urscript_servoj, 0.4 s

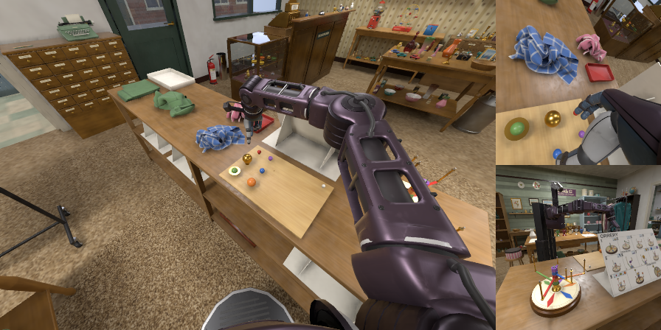R joints 99 22 -104 64 83 -72 57, 634 -108 196, -25 6 -97, 94 -22 -26, 60, tips 13 3 104, 20 76 105, 5 75 105, -8 34 56, -18 33 50. Torso joints 688. Base. Head -10 47. Camera 132 -14 588, 67 -12 -73, -17 -98 0
servoj([1.7206, 0.3925, -1.8131, 1.1176, 1.4525, -1.2481, 0.9963])
rq_move(66)
set_thumb([0.013, 0.003, 0.104])
set_index([0.020, 0.076, 0.105])
set_middle([0.005, 0.075, 0.105])
set_ring([-0.008, 0.034, 0.056])
set_little([-0.018, 0.033, 0.050])
set_torso([0.688])
set_base([0.000, 0.000, 0.0000])
set_head([-0.1740, 0.8203])

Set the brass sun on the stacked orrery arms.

servoj([1.7222, 0.3952, -1.8134, 1.1239, 1.4513, -1.2484, 1.0001])
set_index([0.020, 0.075, 0.105])
set_little([-0.018, 0.033, 0.051])
set_base([0.026, 0.014, -0.0173])
